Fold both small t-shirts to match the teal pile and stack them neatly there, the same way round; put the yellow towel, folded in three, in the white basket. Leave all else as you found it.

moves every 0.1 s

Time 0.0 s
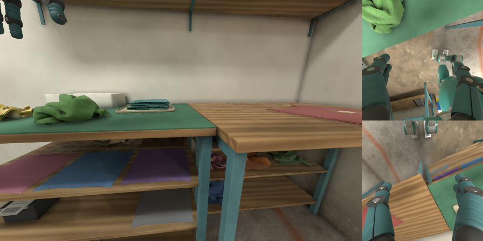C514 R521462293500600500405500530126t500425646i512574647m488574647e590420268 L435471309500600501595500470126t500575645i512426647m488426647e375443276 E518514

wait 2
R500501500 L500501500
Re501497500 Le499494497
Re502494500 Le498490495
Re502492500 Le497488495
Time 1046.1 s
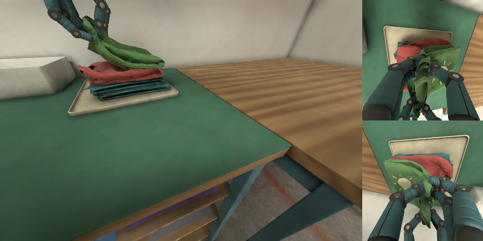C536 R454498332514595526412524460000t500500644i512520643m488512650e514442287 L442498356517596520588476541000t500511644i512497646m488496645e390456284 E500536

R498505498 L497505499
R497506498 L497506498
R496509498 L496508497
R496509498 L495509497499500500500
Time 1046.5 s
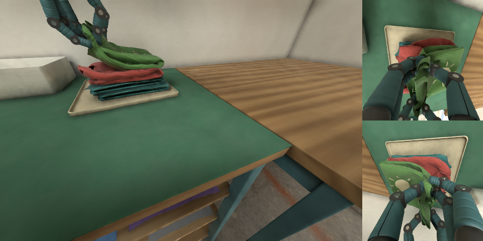C536 R452501331514595526412524460000t500500644i512520643m488512650e513444286 L441501355517596520588476541000t500511644i512497646m488496645e389457283 E500536

R496510498499500500500 L495510498
R496510498 L496511498
R496511497 L497511498
R497510498 L497511498499500500500
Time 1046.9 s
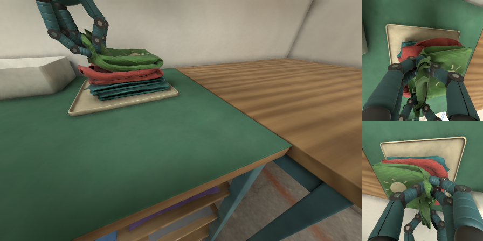C536 R451505330514596525412524460000t500500644i512520643m488512650e511447286 L439506354517597519588476541000t500511644i512497646m488496645e387458282 E500536

R497511498499500500500 L497511498
R497510498 L497510498499500500500
R497509498499500501500 L497509499
R498508499499500501500 L498508499499500500500
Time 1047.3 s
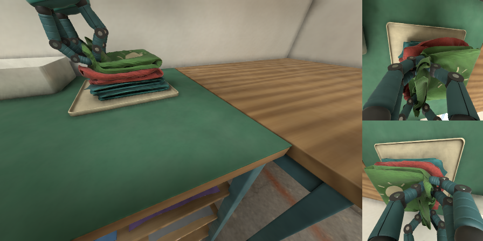C536 R450510329514596524411523459000t500500644i512520643m488512650e510449285 L438510354517597518588477542000t500511644i512497646m488496645e387460281 E500536

R499507499 L499507499
R499505499 L500505499
hold
hold
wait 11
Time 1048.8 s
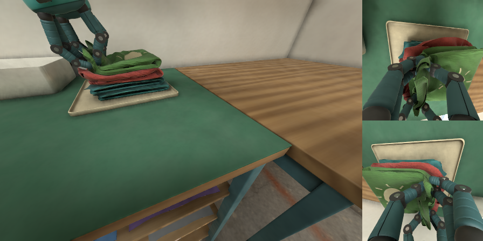C536 R449511329513596524411522459000t500500644i512520643m488512650e510451285 L438512353517597517588477542000t500511644i512497646m488496645e387461281 E500536

R499500500499500502500 L499500500499500503500
R498500499498500504500t500512491i500498500m500478489 L498500500498500505500t500486492i500509494m500508495
R498500499497499505500t500486500i500508502m500502496 L498499499497500505500t500506499i500487499m500487500
R498499499497499505500t500472502i500515503m500521497 L497500499497499505500t500523501i500476500m500474501
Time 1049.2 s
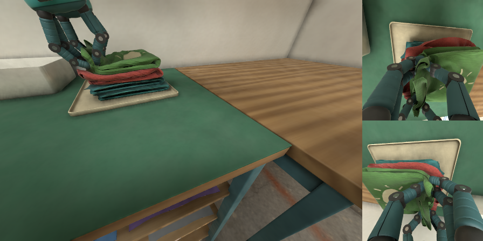C536 R449511329509597521411517458001t500499643i512521644m488511649e512450287 L437511353512598515589483542000t500511643i512495645m488494645e388460282 E500536

R498499499498500505500t500465502i500516502m500524497 L497500499498499505500t500527502i500469501m500475502
R498499499498500505500t500469501m500524499 L498499499498500505500t500525502i500474501m500475501
R498499499497499505500t500484499i500505500m500512499 L498498499498500505500t500511500i500486500m500487500
R498499499497499505500t500495500i500501500m500504500 L498499499497500505500t500503500i500495500
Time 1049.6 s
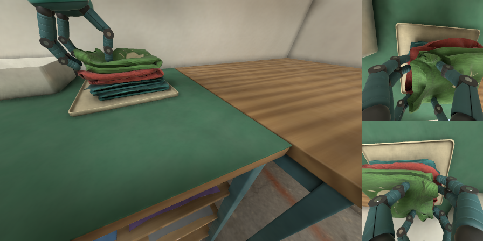C536 R447511328501598518410509457056t500463645i512536646m488536646e515450289 L436511353504599512590491543056t500538645i512465646m488466647e390459284 E500536

R498499499498500505500 L498499499497500505500t500499500
R498499498498500505500 L498498499498500505500
R498499499497500505500e509498504 L498498499498499505500
R498499499497499505500 L498498499497499505500
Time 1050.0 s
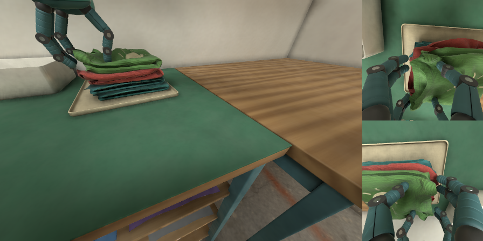C536 R446510328494599514410501457056t500463646i512536646m488536646e519450291 L435510352497600508590499544057t500538645i512464646m488464647e393458286 E500536

R498498499498499505500 L498499499497500505500
R498498499498500505500 L498498499498500505500
R497499499498500503500 L498499499499500504500
R497499499499500502500 L497499499
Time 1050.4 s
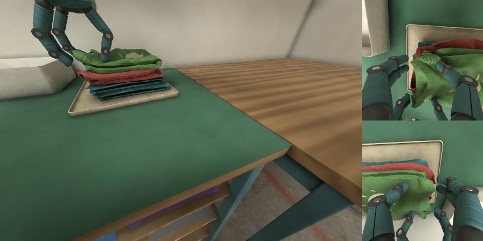C536 R445509327488599511410494456056t500463646i512536646m488536646e522450293 L434510352490599505590507544057t500538645i512464646m488464647e395457288 E500536

R497499498 L497500498
R497499498 L497499498
R497499498 L498499499
R498499499 L498499499
